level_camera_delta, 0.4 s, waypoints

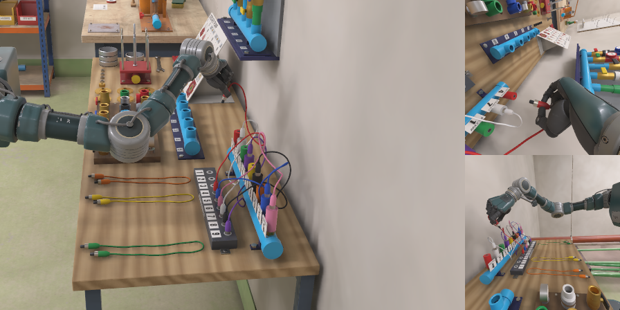R 23 644 1701, 64 76 12, -21 3 98, 1, tips 17 35 106, 19 58 108, 7 45 63, -10 43 56, -22 41 51. Base. Camera 915, 2 44 90, 100 -5 0

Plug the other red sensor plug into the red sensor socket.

R551514550508502474499t504526480i506474478m500499500r500500500l501499501 B500500500
